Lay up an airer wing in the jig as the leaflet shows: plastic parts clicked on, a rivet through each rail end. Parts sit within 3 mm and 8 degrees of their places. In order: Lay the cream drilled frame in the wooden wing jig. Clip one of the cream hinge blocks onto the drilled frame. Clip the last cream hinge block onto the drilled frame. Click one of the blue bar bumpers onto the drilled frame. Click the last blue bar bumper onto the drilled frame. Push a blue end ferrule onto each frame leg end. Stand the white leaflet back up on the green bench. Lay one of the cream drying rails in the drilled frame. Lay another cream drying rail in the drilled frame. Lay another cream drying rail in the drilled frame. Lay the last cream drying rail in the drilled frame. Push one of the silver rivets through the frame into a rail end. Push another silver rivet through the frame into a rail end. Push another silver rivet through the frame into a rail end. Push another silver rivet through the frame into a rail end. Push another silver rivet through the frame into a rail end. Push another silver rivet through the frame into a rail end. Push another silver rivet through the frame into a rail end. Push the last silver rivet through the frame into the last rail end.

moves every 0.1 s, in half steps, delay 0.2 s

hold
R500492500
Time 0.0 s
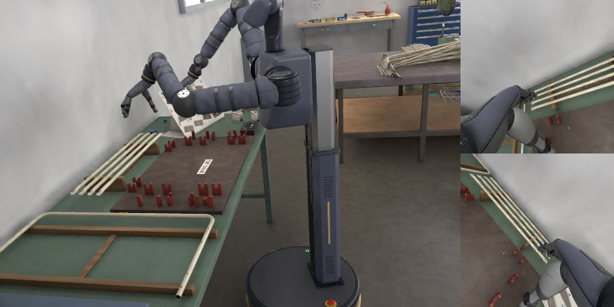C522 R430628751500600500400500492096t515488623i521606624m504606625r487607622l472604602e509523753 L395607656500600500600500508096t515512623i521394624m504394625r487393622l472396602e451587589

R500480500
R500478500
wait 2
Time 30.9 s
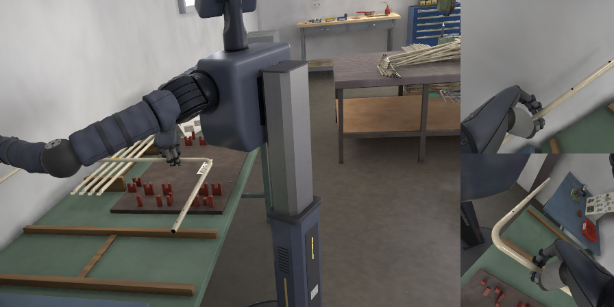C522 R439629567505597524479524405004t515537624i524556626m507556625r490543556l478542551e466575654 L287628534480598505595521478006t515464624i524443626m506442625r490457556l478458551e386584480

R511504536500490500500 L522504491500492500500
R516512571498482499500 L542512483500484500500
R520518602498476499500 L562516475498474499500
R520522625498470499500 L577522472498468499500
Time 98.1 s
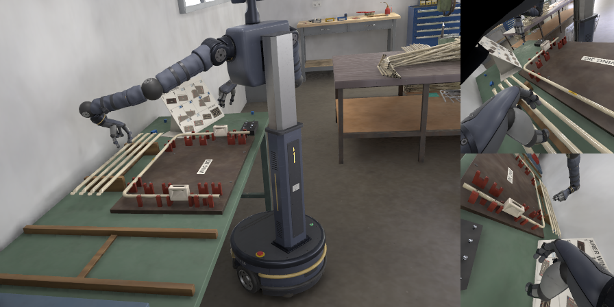C522 R478654823478597514428494431050t515514624i524579625m506579625r490540566l479539560e579632834 L357654701519597484439499421050t515486625i524421626m507421626r490460566l479461559e405592685

hold
hold
L509498515498494500500t500496500i500504500m500504500
L521496530496484498500t500494499i499503499m499503499
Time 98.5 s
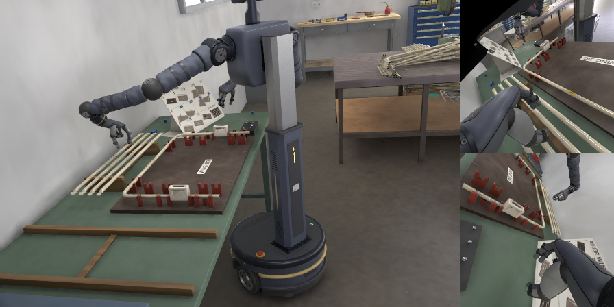C522 R478654822478596514428494431050t515514624i524579625m506579625r490540566l479539560e579632835 L357654700519597484439499421050t515486625i524421626m507421626r490460566l479461559e405592684

L535494555494472497500t500497500i500503500m500503500
L543490578494462497500t501494499i500504499m500503499
L545490601492456495500t500499500i500501500m500501500
L542494614492450495500t500501500
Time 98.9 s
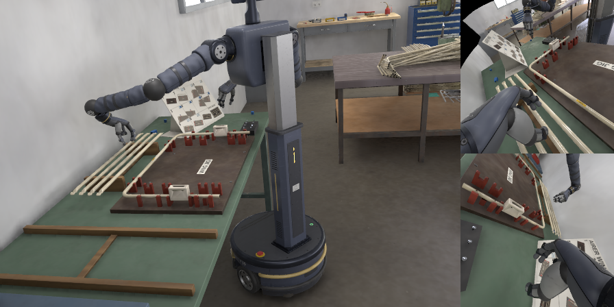C522 R478654822478596514428494431050t515514624i524579625m506579625r490540566l479539560e579632834 L364653711523596484455496411041t515481624i524425626m506424625r490460566l479461559e410590675

L533498624492450495500
L523500625494450495500e499512508
L513504626494452495500
L507506627494452495500
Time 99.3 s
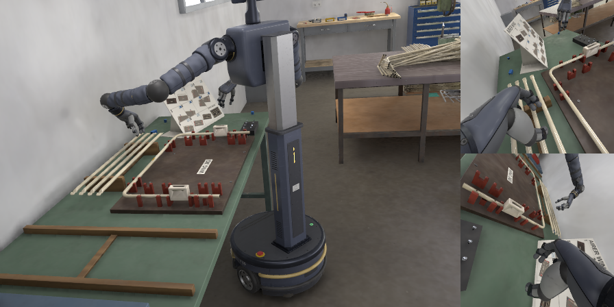C522 R478654822478596514428494431050t515514624i524579625m506579625r490540566l479539560e579632834 L371652733531594486483491402041t515481624i524425625m506425625r490460566l479461559e413592673

L500508629494454495500
L496508628492456497500
L492510630492458497500
L486510629494458497500
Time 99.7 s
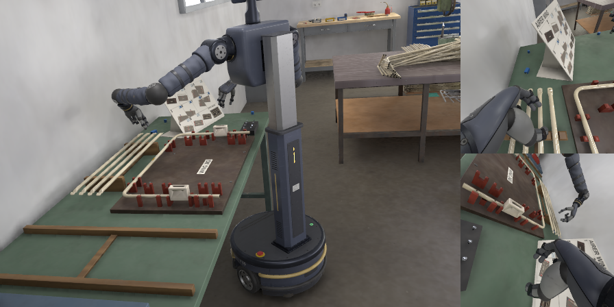C522 R478654822478596514428494431050t515514624i524579625m506579625r490540566l479539560e579632834 L373653762539592493520484403041t515481624i523425625m506425625r490460566l479461559e409599684

L484512627494458497500
L482512627494460499500
L482512629492460499500
L482512629492460499500
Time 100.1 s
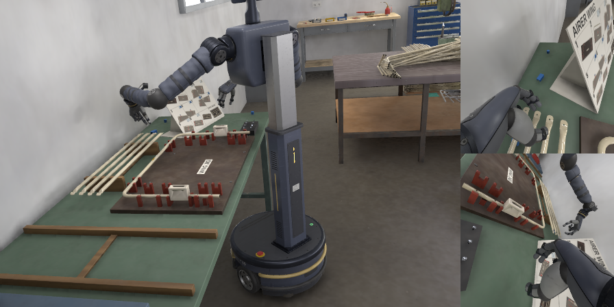C522 R478654822478596514428494431050t515514624i524579625m506579625r490540566l479539560e579632834 L371656786543590500544479413041t515481624i523425625m506425625r490460566l479461559e406606698

L482512627492460499500
L482512627494460499500
L483518621494462499500
L486530611494466499500
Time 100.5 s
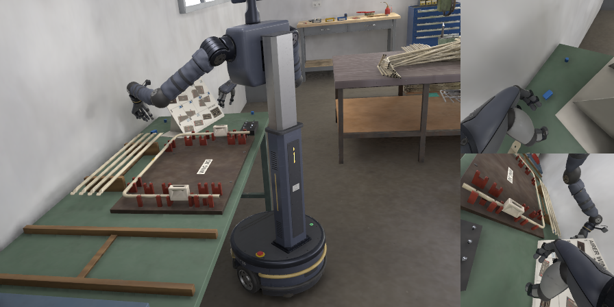C522 R478654822478596514428494431050t515514624i524579625m506579625r490540566l479539560e579632834 L367659813544589507566473430041t515481624i523425625m506425625r490460566l479461559e405611722

L491550577496476504500
L495566538499486506500
L497562510
L498542500502498504500
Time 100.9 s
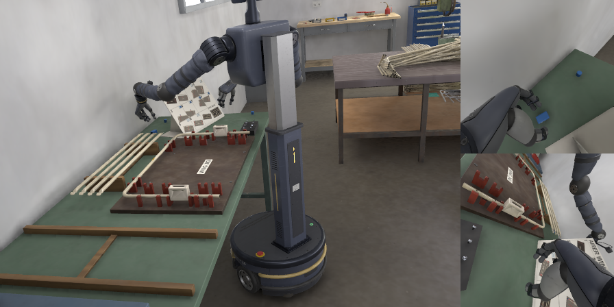C522 R478654822478596514428494431050t515514624i524579625m506579625r490540566l479539560e579632834 L365667833543589514579470446041t515481624i523425625m506425625r490460566l479461559e409610746

L498520500
hold
L500500502
hold
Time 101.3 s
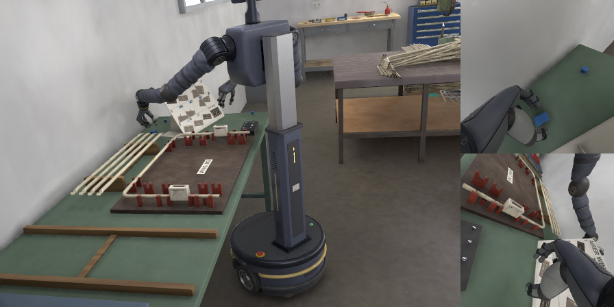C522 R478654822478596514428494431050t515514624i524579625m506579625r490540566l479539560e579632834 L364675833541590515580472447041t515481624i523425625m506425625r490460566l479461559e412612749

L500500500500500502500t500498500i500503500m500502500
L500510500503498506500t500495500i500505500m500504500
L502524498507496513500i500505500m500504500
L502536496510494519500t500496500i500505500m500504500
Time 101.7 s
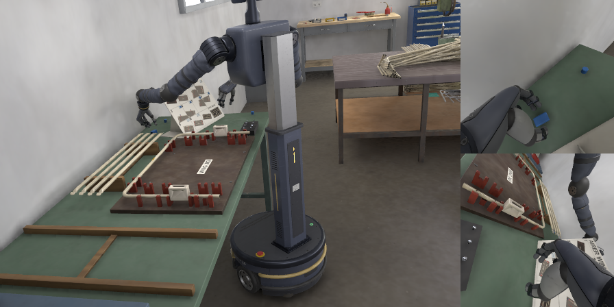C522 R478654822478596514428494431050t515514624i524579625m506579625r490540566l479539560e579632834 L364675834540590516581474447039t515481624i523426625m506426625r490460566l479461559e412612749

L502540496512494521500t500496500i500505500m500504500
L504534496510496517500i500505500m500504500
L504524498507498513500t500496500i500505500m500504500
L502512500t500496500i500505500m500504500
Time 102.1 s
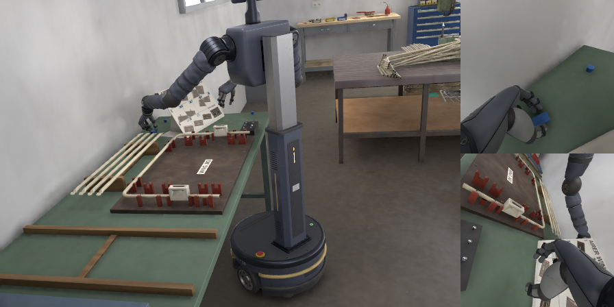C522 R478654822478597514428494431050t515514624i524579625m506579625r490540566l479539560e579632834 L364683833527593524585488449028t515475624i523433625m506431625r490460566l479461559e415618744

L502506500502500502500t500496500i500505500m500504500
Lt500496500i500506500m500504500
Lt500501500i500500499m500504500
L498500500m500502500
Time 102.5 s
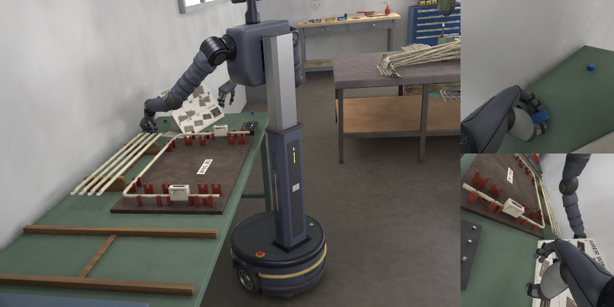C522 R478654822478596514428494431050t515514624i524579625m506579625r490540566l479539560e579632834 L365685833523594526586493449020t515472625i524438626m506436625r490460566l479461559e416620742

Lt500494499i499504499
Lt501488497i499507499m500502499r500500498l500499498
Lt501485496i499508498m500503498r500500497l501500497
Li499507498m500504498l501500497
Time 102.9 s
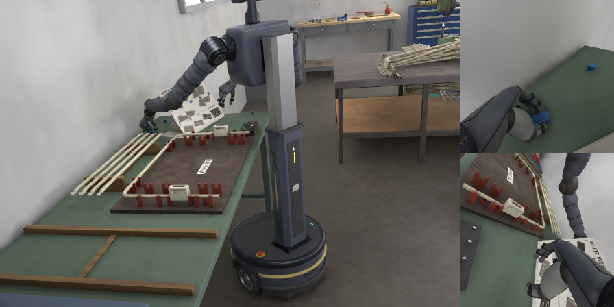C522 R478654822478596514428494431050t515514624i524579625m506579625r490540566l479539560e579632834 L364685833523594526586493449019t515472625i524439625m506438625r490460566l479461559e416620742

L500494500498500498500i499508498m500505498r500500497l501499498
L500486500497500494500t502488497r500500497l500500498
L496466502491502485500l500500498
L496448502486504475500r500500497l500500498
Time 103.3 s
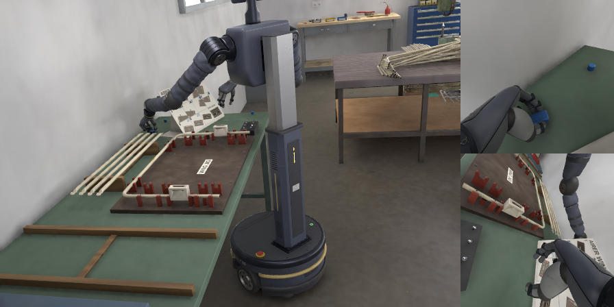C522 R478654822478596514428494431050t515514624i524579625m506579625r490540566l479539560e579632834 L365684833524594525586492449018t515471624i524439626m507437625r490460562l479460556e416620742

L496420504486506475500
L500402504490506481500r500499497l500499498
L510388499494506495500e468468479
L525382494499506508500
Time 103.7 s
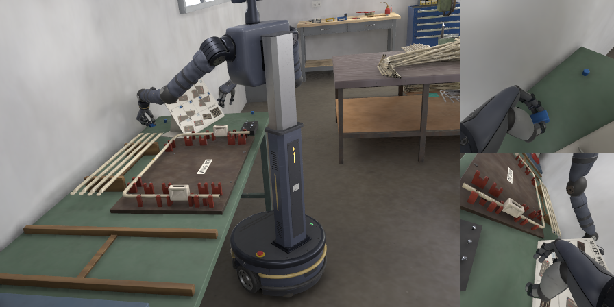C522 R478654822478597514428494431050t515514624i524579625m506579625r490540566l479539560e579632834 L364671833539591517582474448018t515471624i524439626m507437625r491460559l479460553e412613746

L537382489504510518500r499499499l500499499
L547382488508512527500
L553382489511516537500
L555384489514518543500r500499499l500499499
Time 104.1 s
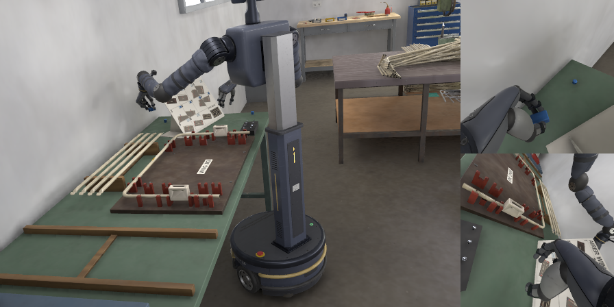C522 R478654822478597514428494431050t515514624i524579625m506579625r490540566l479539560e579632834 L369646832532593516581482444018t515471624i524439626m507437625r490459557l479459552e406609739

L555390487516520548500
L551396487516522550500
L547406488514520549500
L543416490514520545500
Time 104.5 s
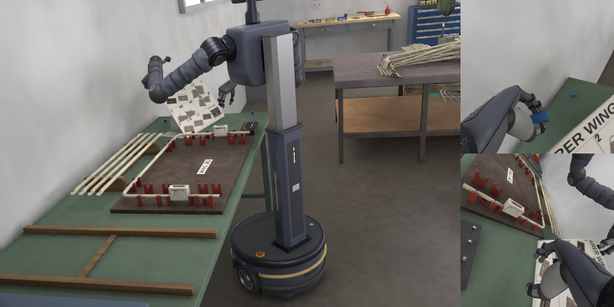C522 R478654822478597514428494431050t515514624i524579625m506579625r490540566l479539560e579632835 L381620829498597524571518432018t515471624i524439626m507437625r490458556l478458551e402606725

L533436493511516535500e492484477
L520458496506510523500e493486485
L510480499503504512500t503488497i498509497r500499500
L502494500502502504500
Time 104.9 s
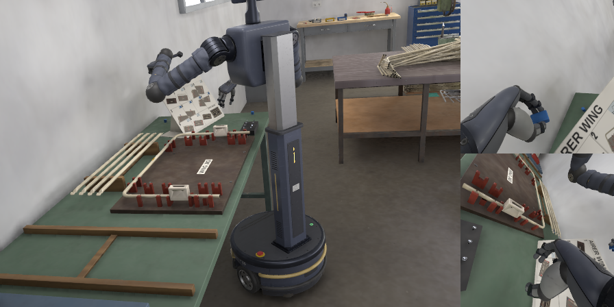C522 R478654822478596514428494431050t515514624i524579625m506579625r490540566l479539560e579632835 L386606828477592532557540428018t515471624i524439626m507437625r490458556l478458551e401604721

L500500500
hold
hold
B500500504
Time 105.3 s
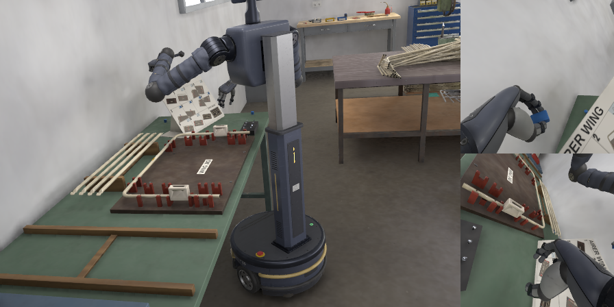C522 R478654822478597514428494431050t515514624i524579625m506579625r490540566l479539560e579632834 L387604828474591534554542427018t516471624i524439626m507438625r490457556l478458551e401603720

B500500511
B500500521
L498500498 B500500531
R498500498 B500500540
B500500547
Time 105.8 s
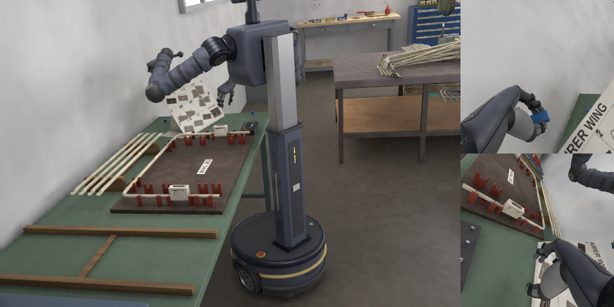C522 R476654821477596513430494428050t515514624i524579625m506579625r490540566l479539560e576632836 L385604824473591533556542429018t516471624i524439626m507438625r490457556l478458551e401603716

L498500498 B500500555
B500500562
B500500568
R499498497 L501500498t501488497m499503499 B500500573
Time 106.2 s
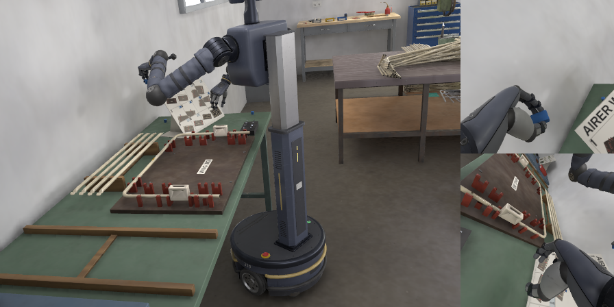C522 R466654812476597510441494420050t515514624i524579625m506579625r490540566l479539560e563632841 L375604803469591529565542437018t516471624i524439626m507438625r490457556l478458551e406603699

B500500577
B500500580
L501498498 B500500582
B500500583
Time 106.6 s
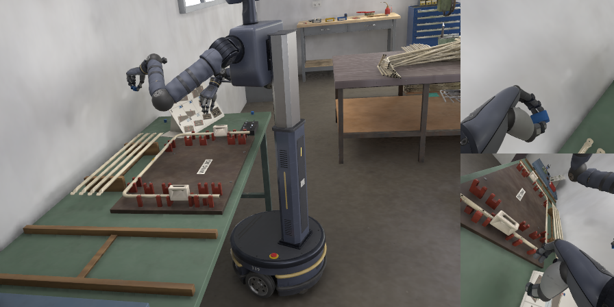C522 R452654797474597505459494409050t515514624i524579625m506579625r490540566l479539560e540632846 L365605769464591522577542453018t515471624i524439626m506438625r490457556l478458551e418603673

B500500583
B500500582
B500500579
L501500501 B500500575
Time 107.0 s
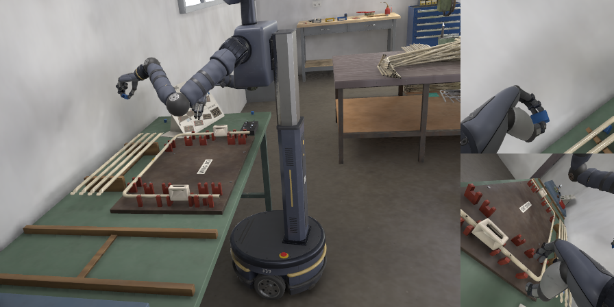C522 R440654776474597499483494402050t515514624i524579625m506579625r490540566l479539560e514632845 L363604727460591512586542473018t515471624i523439626m506438625r490457556l478458551e438603648

B500500571
B500500566
B500500559
B500500551
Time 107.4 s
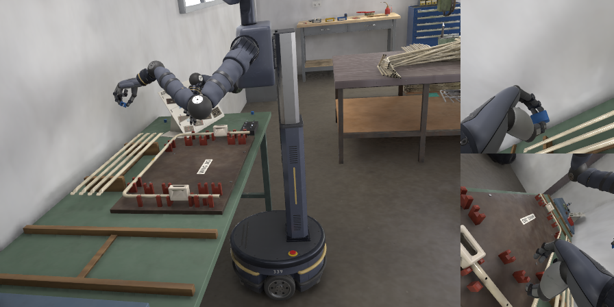C522 R435654755475597493505494400050t515514624i524579625m506579625r490540566l479539560e491632839 L370604691458591503590542493018t515471624i523439626m506438625r490457556l478458551e461603630

L499500503 B500500543
B500500535
R499500503 B500500526
L499498503 B500500517
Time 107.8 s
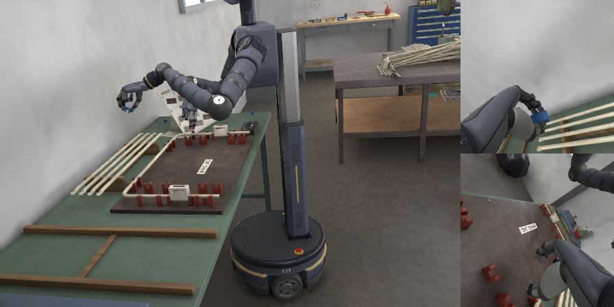C522 R434654740476597489521494402050t515514624i524579625m506579625r490540566l479539560e476632832 L380605666458591497590542507018t515471624i523439626m506438625r490457556l478458551e479603621

R500500504
L499500503
R501500502 L499500503
hold
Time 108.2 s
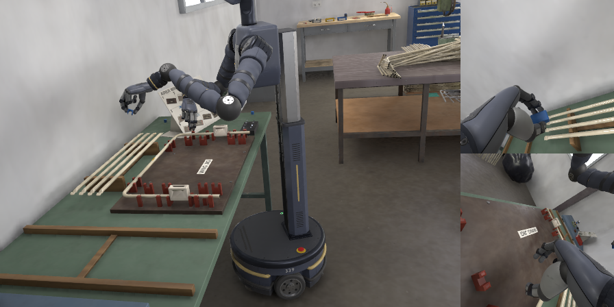C522 R434654735477597488526494404050t515514624i524579625m506579625r490540566l479539560e471632829 L385604658458591494590542512018t515471624i523439626m506438625r490457556l478458551e486603618

hold
hold
L498516495500502496500
L494536487502506490500
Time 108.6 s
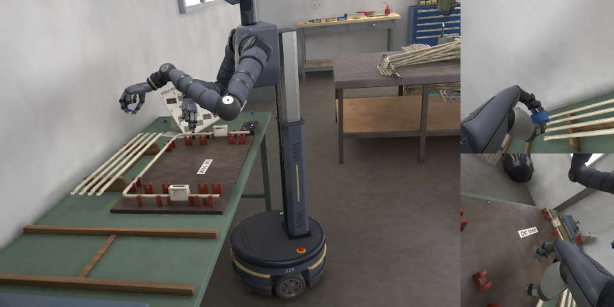C522 R434654736477596488526494404050t515514624i524579625m506579625r490540566l479539560e472632830 L384604659458591494590542512018t515471624i523439626m506438625r490457556l478458551e485603618

L489568474507514482500t501489498
L486594463508518474500
L482610455510520469500
L480616454510522467500
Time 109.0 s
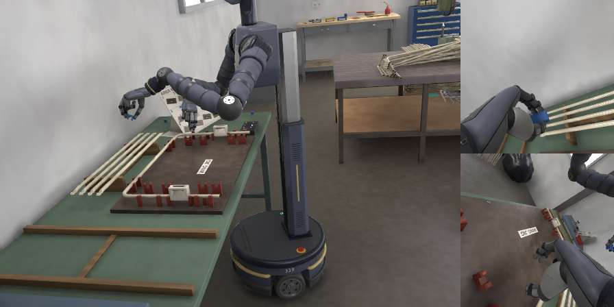C522 R434654736477596488526494404050t515514624i524579625m506579625r490540566l479539560e472632830 L383615655467595499594533507018t515471625i523440626m506438625r490457556l478458551e488603617

L478616455510522467500
L479616457510522469500
L483610462509520472500
L485602467507516477500
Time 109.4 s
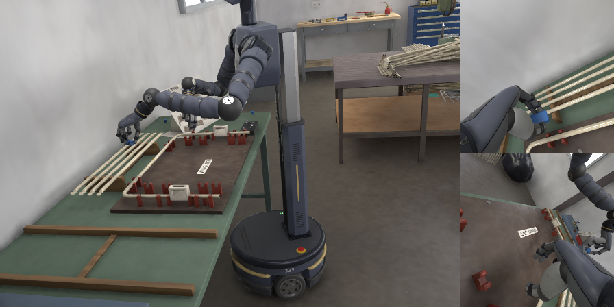C522 R434654736477596488526494404050t515514624i524579625m506579625r490540566l479539560e472632830 L380637647489599509599512495018t514471625i523440626m506438625r490457556l478458551e485604619

L490590478503510483500
L496574486500506491500
L499550494500504496500
L500530496
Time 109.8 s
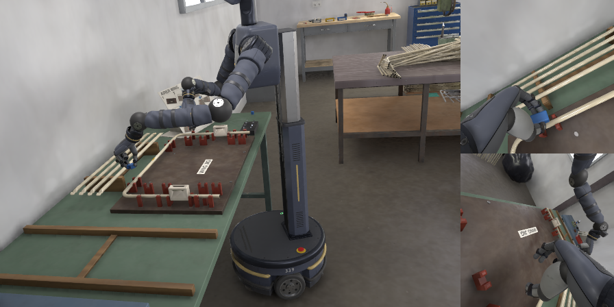C522 R434654736477596488526494404050t515514624i524579625m506579625r490540566l479539560e472632830 L377659641508599515598495483018t514471625i523440626m506438625r490457556l478458551e476606626

L499512498
Lt503488497
hold
hold
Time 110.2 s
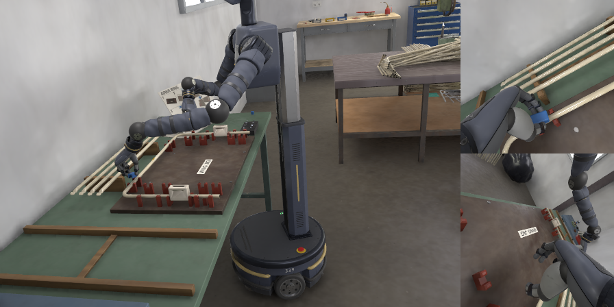C522 R434654736477596488526494404050t515514624i524579625m506579625r490540566l479539560e472632830 L377667640510598515598493481018t514471625i523440626m506438625r490457556l478458551e474608630

L500506500500492500500
L500514500501486497500
L503516501
L501512502
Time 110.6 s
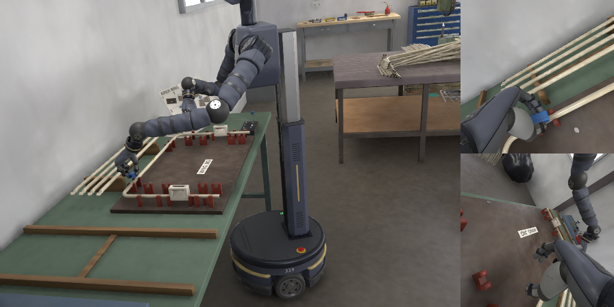C522 R434654736477596488526494404050t515514624i524579625m506579625r490540566l479539560e472632830 L377667640510598515598493483018t515471625i523440626m506438625r490457556l478458551e474608630

L499508503
L500502504
L502500504
L501500502502500499500
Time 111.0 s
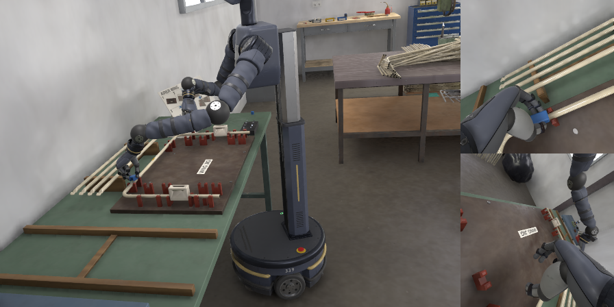C522 R434654736477596488526494404050t515514624i524579625m506579625r490540566l479539560e472632830 L377670640510598516599492487018t515471625i523440626m506438625r490457556l478458551e474610630

L501504497512500497500
L499506494523500497500
L498506495526500495500
L498506495522500495500
